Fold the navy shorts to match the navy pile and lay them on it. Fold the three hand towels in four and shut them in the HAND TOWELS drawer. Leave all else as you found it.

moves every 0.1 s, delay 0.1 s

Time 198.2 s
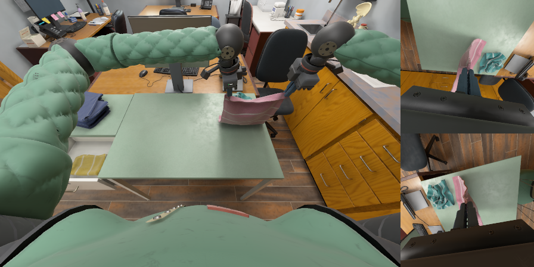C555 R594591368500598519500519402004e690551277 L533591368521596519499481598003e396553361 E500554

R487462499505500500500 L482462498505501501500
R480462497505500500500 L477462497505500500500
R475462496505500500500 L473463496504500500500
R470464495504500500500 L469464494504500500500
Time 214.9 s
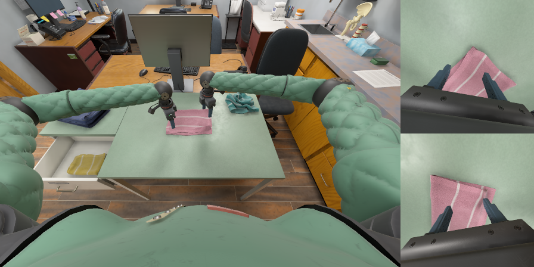C555 R512653400501600495546495411077e626579350 L460652376501600496454504589075e347580324 E500554

R491495527503483501500 L516495493503483500505
R490496523503482501500 L516496494503483500500
R490497518503483501500 L514497496502483501500
R489498513502483500500 L514498498501483501500
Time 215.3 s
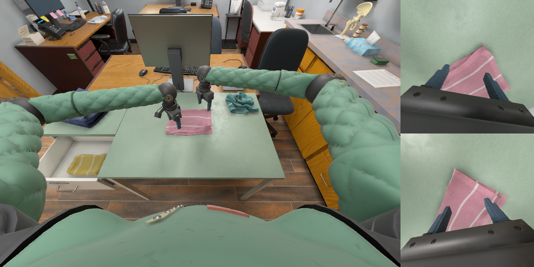C555 R508651411500600498567499426077e620576353 L466651374501600500433501575080e349582325 E500554

R489499511501483500503 L515499499501483500500e513506510
R488500510501482500500 L515501500500482500500
R486502509501483501500 L515502501500482500500
R485503507500483500500 L514503502500483500500
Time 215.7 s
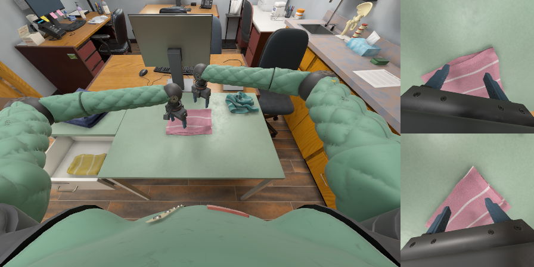C555 R503652416500600500583500445080e614576356 L472652374500600500417500555080e354584329 E500554

R485504507500483500500 L514504503500483500500
R483504507501483500500e476502508 L514505504500483500500
R483506506501482500500e474504508 L514506505500482500500
R482506504500483500500e474505507 L515506507501483500500
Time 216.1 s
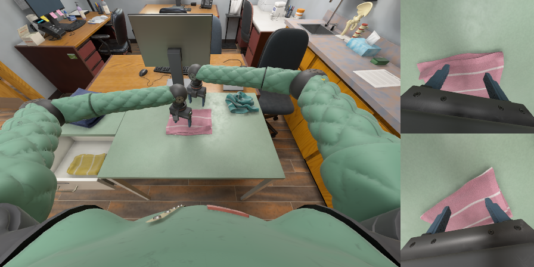C555 R495654419500600500594500467080e606576359 L477654376500600500405500533080e359588331 E500554

R481508503500483501500e474507506 L515508507501483500500
R483508502500485501500 L513508507500485500500
R485507501500487500500 L512507507500487500500
R488506500501490500500 L509506506500490500500
